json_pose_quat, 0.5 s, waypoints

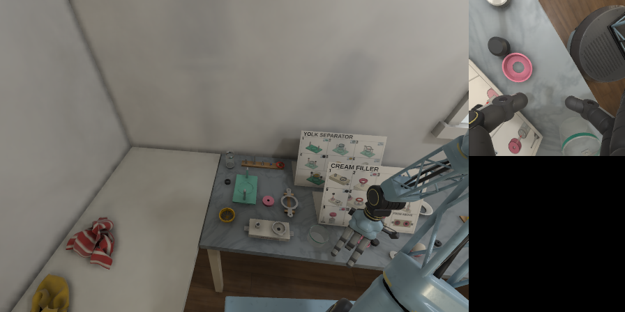R 451 -275 883, -2 1 -100, -74 67 3, 57, tips 0 -42 166, 30 122 159, 0 39 168, -30 122 159. Base. Camera 23 206 1736, 73 2 -68, 3 -100 0
{"arm": {"position": [0.451, -0.275, 0.883], "rotation": [0.008, 0.404, -0.915, -0.011], "gripper": 0.057, "thumb": [0.000, -0.042, 0.166], "index": [0.030, 0.122, 0.159], "middle": [0.000, 0.039, 0.168], "ring": [-0.030, 0.122, 0.159]}, "base": [0.000, 0.000, 0.000]}

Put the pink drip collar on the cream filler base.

{"arm": {"position": [0.467, -0.339, 0.883], "rotation": [0.005, 0.373, -0.928, -0.011], "index": [0.030, 0.126, 0.155], "middle": [0.000, 0.040, 0.168], "ring": [-0.030, 0.125, 0.157]}, "base": [0.000, 0.000, -0.001]}
